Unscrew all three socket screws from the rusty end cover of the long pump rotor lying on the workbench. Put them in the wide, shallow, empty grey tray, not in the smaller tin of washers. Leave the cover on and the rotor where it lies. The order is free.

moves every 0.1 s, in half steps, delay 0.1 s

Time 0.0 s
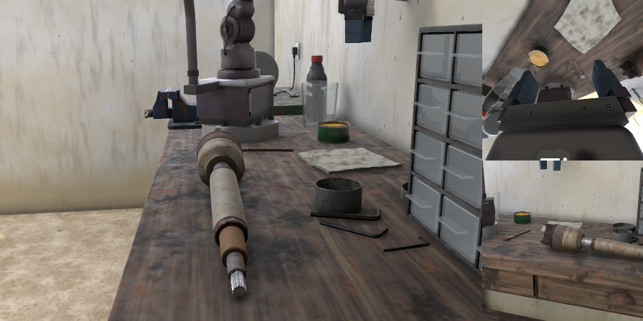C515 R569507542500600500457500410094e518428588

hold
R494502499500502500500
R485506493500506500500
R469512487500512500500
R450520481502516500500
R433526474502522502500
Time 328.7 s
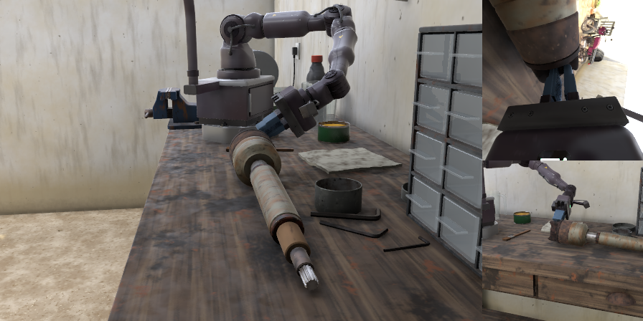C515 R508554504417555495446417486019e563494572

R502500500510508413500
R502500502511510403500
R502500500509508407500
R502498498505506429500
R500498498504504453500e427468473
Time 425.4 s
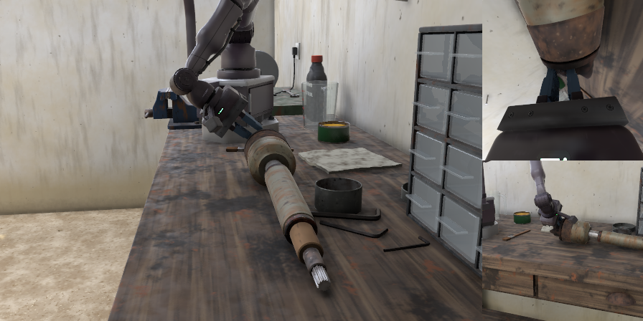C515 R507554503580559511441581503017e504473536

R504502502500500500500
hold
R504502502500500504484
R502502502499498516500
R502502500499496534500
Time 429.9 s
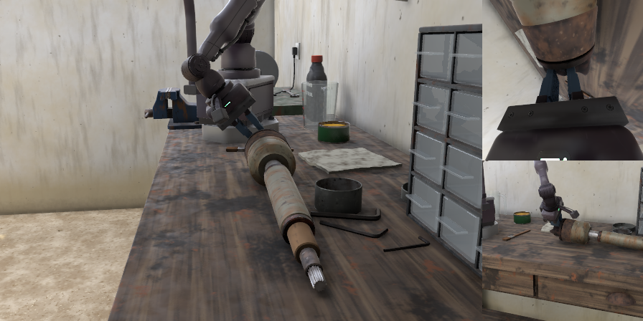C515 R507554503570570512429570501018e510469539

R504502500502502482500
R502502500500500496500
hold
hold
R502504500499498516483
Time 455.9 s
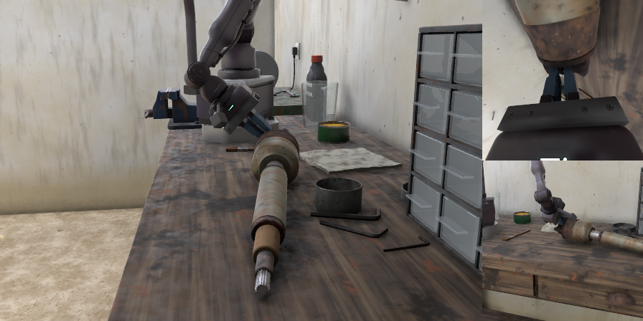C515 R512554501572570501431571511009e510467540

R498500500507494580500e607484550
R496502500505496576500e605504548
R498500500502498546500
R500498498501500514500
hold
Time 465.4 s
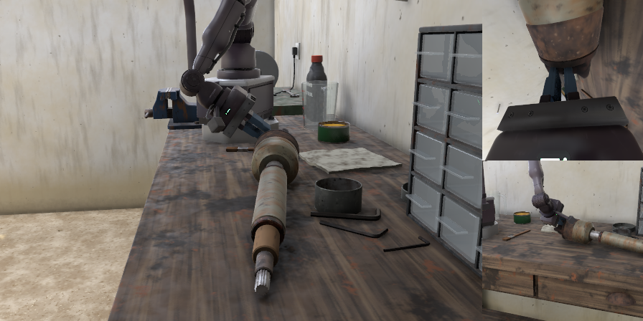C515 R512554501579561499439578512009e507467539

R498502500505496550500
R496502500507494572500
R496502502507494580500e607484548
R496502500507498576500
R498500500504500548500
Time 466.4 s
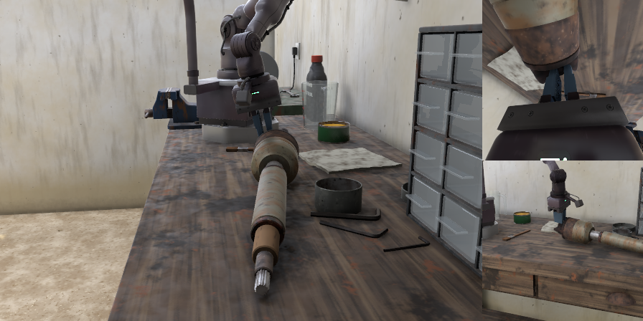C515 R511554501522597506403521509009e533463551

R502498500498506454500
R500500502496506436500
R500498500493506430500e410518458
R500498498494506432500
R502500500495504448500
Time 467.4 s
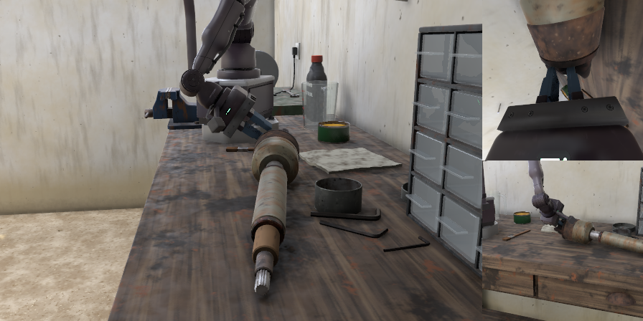C515 R512554501582558498443581511017e505468538

R498502500501498514483
R498502500503498530500
R500502500505496552500
R500502500507494570500e594472539
R498502502507494580500e609486546
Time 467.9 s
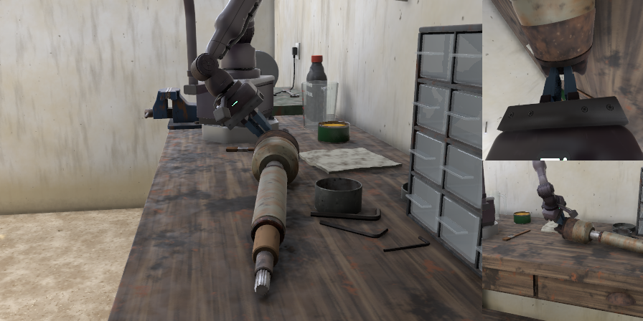C515 R512554501561579502421561511009e513464542

R494502503507496576500e601502547
R496502500504500548500
hold
hold
hold
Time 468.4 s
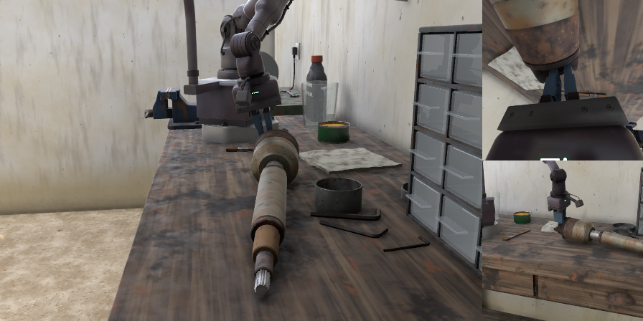C515 R511554501521597506403521509009e533463551

R502498500499502490510
R502498500500504478508
R502498500498506456500
R500498500496506436500
R500498500493506430500
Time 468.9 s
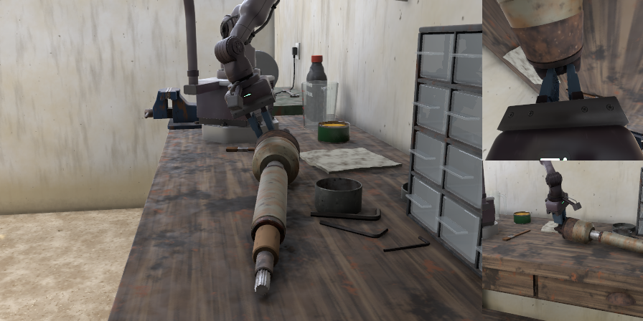C515 R512554501551586504414550511017e520462545

R500500500494506432500
R500500500495504448500e439534470
R502500500497504466500
R502502500499502484500
hold
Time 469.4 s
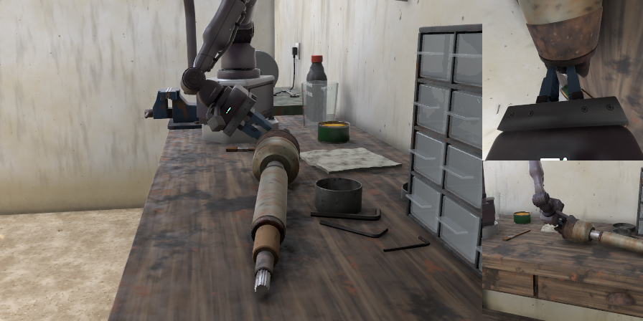C515 R512554501581558498442581512017e506468539

R500500500500500500500
hold
R500500500500500502483
R500500500501498512500
R498502500503498528500
R500504502505496552500
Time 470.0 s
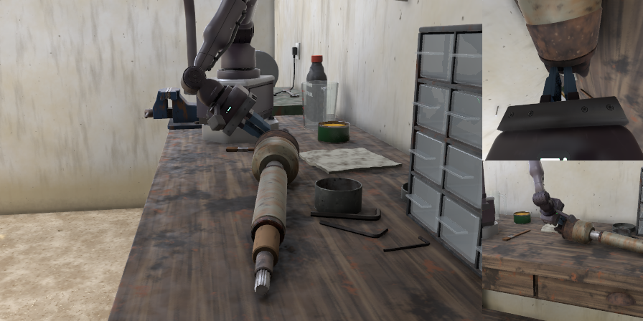C515 R512554501578563499437577511009e506467539

R498504502507494572500
R498504502510494581500e609484546
R496504502509496577500e607504546
R498504500504500548500
hold
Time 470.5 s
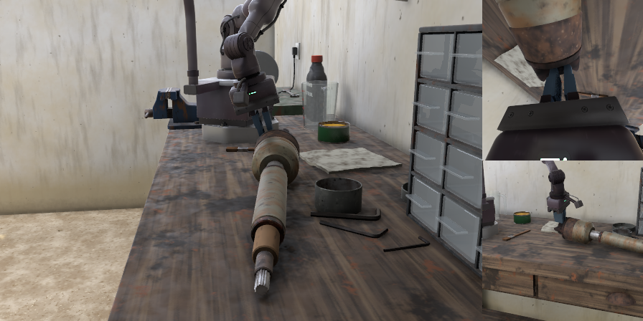C515 R512554501523597506403522508009e532462551

hold
R500502500502502500500
hold
R502502500502502498510
R502500500501502490508
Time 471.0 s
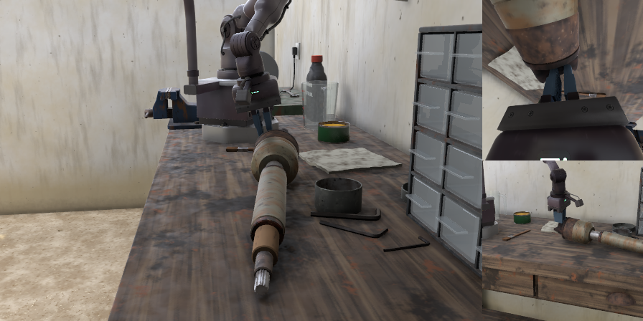C515 R511554501522597506403521509019e532462551

R502500500500504478500
R500498502498504456500
R500498502494506436500
R500498500493506430500
R500498498494506432500e416532462
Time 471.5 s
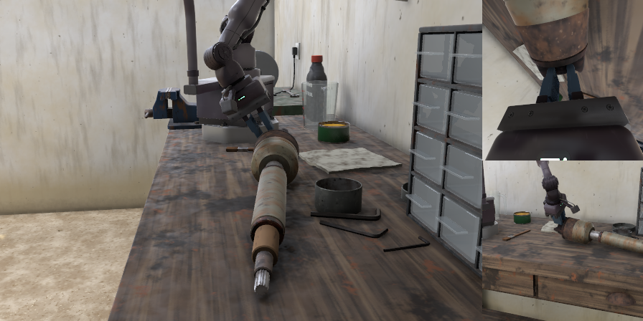C515 R512554502557582503418556512017e519461545

R500500498495506448500
R502502500497504466500
R502500500499502484500
R500500500500500496500
hold
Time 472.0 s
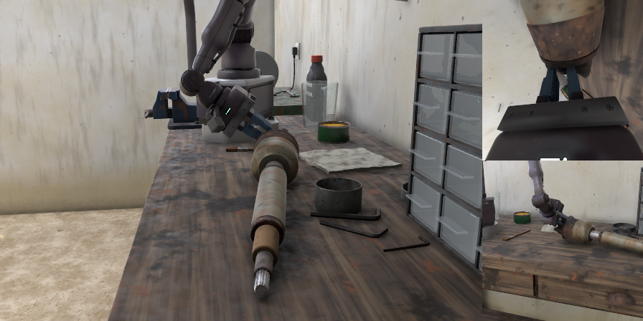C515 R512554501582558498443581512017e504468538

hold
R498502500501498514483
R498502500503498530500
R500500500505496552500
R500500500507494570500
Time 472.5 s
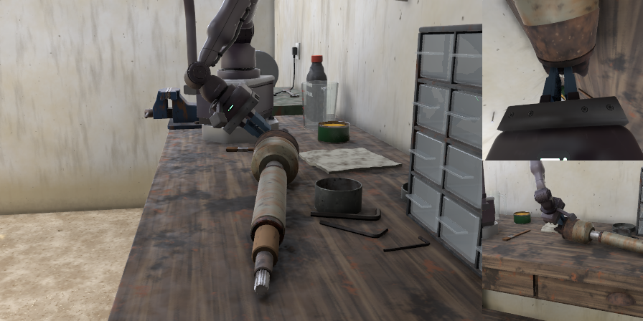C515 R512554501571570500430571512010e508466540

R498502502507494578500e607484546
R494502503507496576500
R496500500504498548500
R498500500501502516500
hold
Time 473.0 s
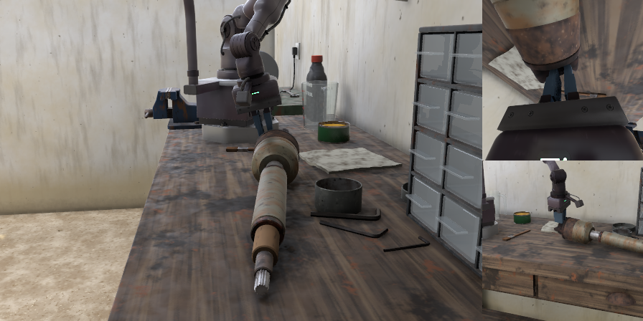C515 R512554501521597507403521508010e532462551

hold
R502498500501502490510
R502496500500504476507
R502496500498506456500
R500498502496506438500
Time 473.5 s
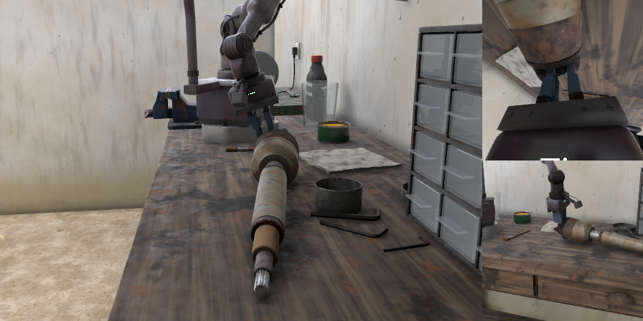C515 R512554501539592505408538511017e524461547

R500500500493506430500e410518458
R500500498492506432500e416532460
R502500500495504448500e437532472
R502500500497504466500e468528481
R502500500498502482500e489518491
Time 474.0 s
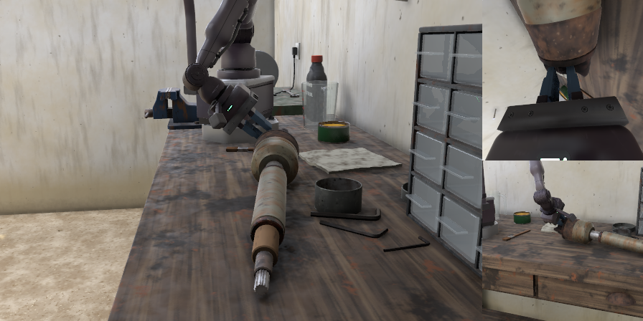C515 R512554501580560498441580511017e506468539

hold
hold
R500502500501498514484
R498502500503498530500
R500500500505496552500
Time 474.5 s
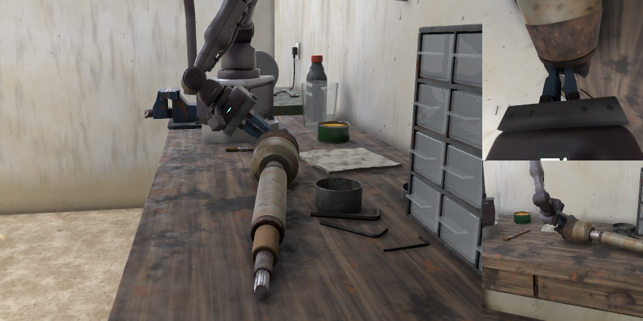C515 R512554501577563499437577511010e507468539

R498502500507494572500
R498502500507494580500e607484548
R494502501507496576500e605504546
R496500500504500548500
hold
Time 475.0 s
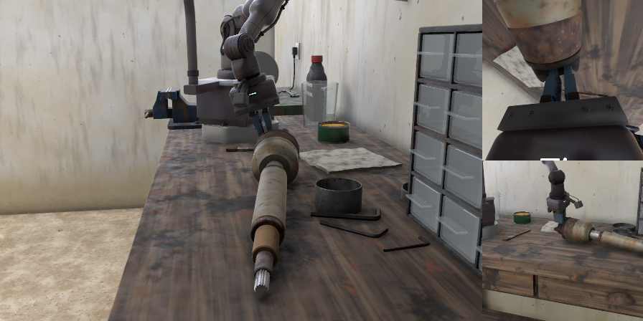C515 R512554501522597506403521508009e533463551

hold
hold
R502498500501502490510
R502496500500504476507
R502496500498506456500
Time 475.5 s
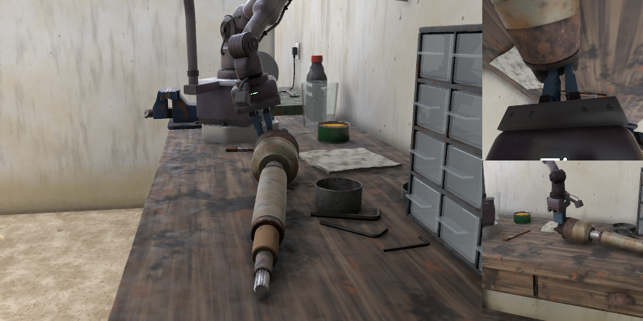C515 R512554501526596506404526509019e532463550

R500498500496506438500
R500500500493506430500
R502500500494506432500e416530460
R502500500495506448500
R502500500497504466500
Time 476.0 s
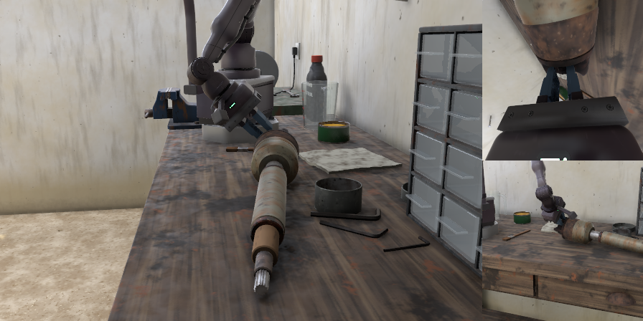C515 R512554502575567500434574512016e511465541

R502500500498500482500
hold
hold
R498500500501500514484
R498502500503498530500
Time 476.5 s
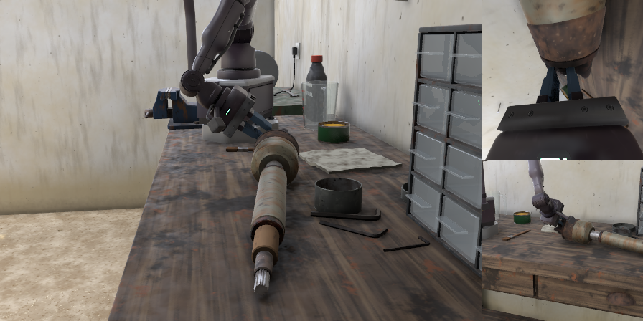C515 R512554501579561499440579512010e506467539

R500500500505496552500
R498502500507494572500
R498502500507494580500e609484548
R494502501507496576500e605504546
R496500500504500548500
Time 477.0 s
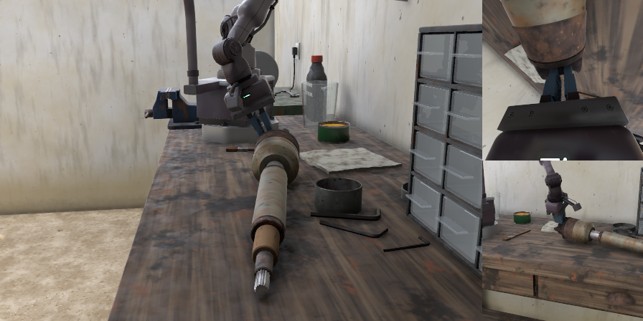C515 R512554501535594506406534509009e524462547

R498500500
hold
hold
R502498500499502490510
R504498500500504476508
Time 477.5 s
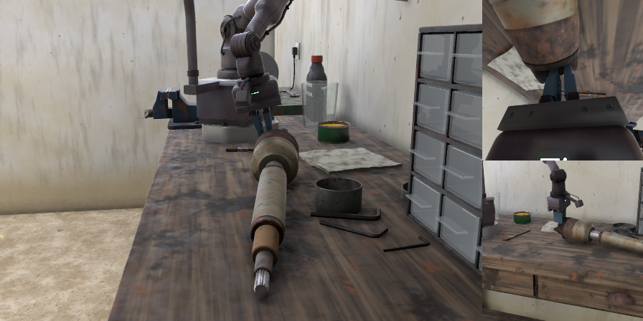C515 R511554501524597506403523509019e532462550

R502498500498504456500
R500498500496506438500
R500498500493506430500e408516458
R500500500494506432500e416532460
R500500500495506448500
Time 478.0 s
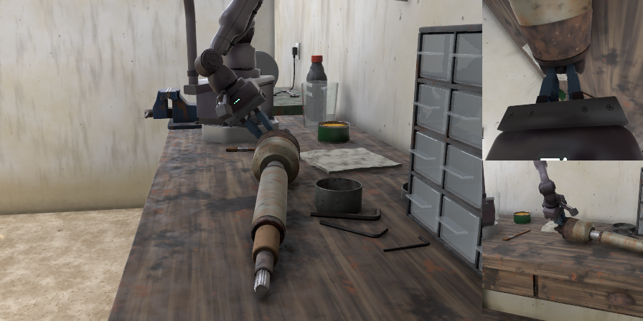C515 R512554501571570501430571512017e511465541

R502500500497504466500
R502500500498500482500
hold
hold
R500502500501500514483
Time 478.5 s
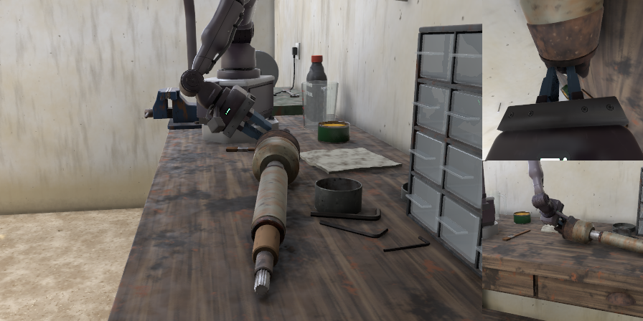C515 R512554501582557499443581511017e505468538

R498502500503498530500
R498502500505496552500
R500504502507494572500
R498504502508494582500e611484548
R496504502509496577500e607506546
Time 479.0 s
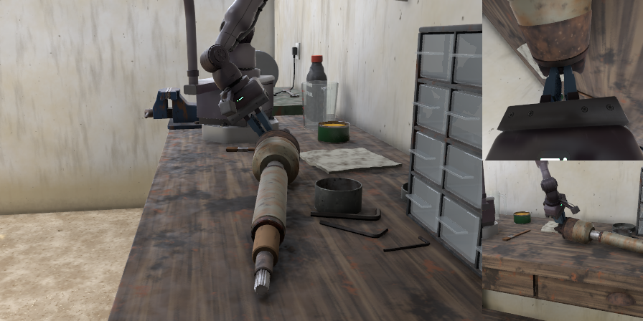C515 R512554501542591505409542509009e524461547

R496504500504500548500
R498504500502502518500
hold
hold
R502500500501504488510
